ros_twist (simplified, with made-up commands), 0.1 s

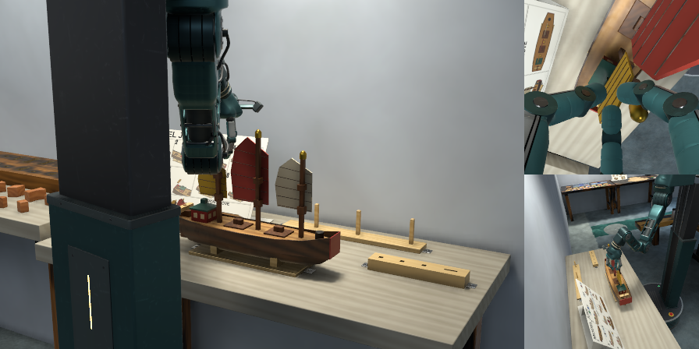R 447 280 1011, 0 0 -100, -98 -19 0, 12, tips 0 -14 152, 13 7 153, -13 7 152. Base. Camera -812 -935 1377, 74 63 -24, 65 -76 0

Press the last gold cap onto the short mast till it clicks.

twist: {linear: {x: 0.000, y: 0.000, z: 0.000}, angular: {x: 0.00, y: 0.00, z: 0.00}}
gripper: {position: 0.013}
thumb: {thumb_x: 0.000, thumb_y: 0.000, thumb_z: 0.000}
index: {index_x: 0.000, index_y: 0.000, index_z: 0.000}
middle: {middle_x: 0.000, middle_y: 0.000, middle_z: 0.000}
cmd_vel: {linear: {x: 0.000, y: 0.000}, angular: {z: 0.00}}
